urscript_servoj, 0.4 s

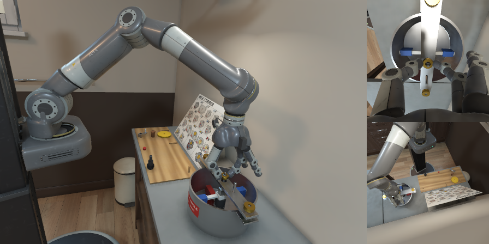R joints 19 43 -45 85 12 76 -75, 475 -460 159, 3 -1 -100, 96 -29 3, 22, tips 0 -24 176, 30 99 175, 0 21 178, -30 108 170. Torso joints 778. Camera 24 -788 525, 58 73 -36, 80 -59 9
servoj([0.3258, 0.7422, -0.7857, 1.4914, 0.2065, 1.3240, -1.3018])
rq_move(218)
set_thumb([0.000, -0.024, 0.176])
set_index([0.030, 0.099, 0.175])
set_middle([0.000, 0.021, 0.178])
set_ring([-0.030, 0.108, 0.170])
set_torso([0.778])

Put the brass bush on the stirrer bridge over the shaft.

servoj([0.3160, 0.7603, -0.8018, 1.4981, 0.2358, 1.3123, -1.3139])
rq_move(244)
set_thumb([0.000, -0.014, 0.173])
set_middle([0.000, 0.008, 0.173])
set_ring([-0.030, 0.109, 0.170])
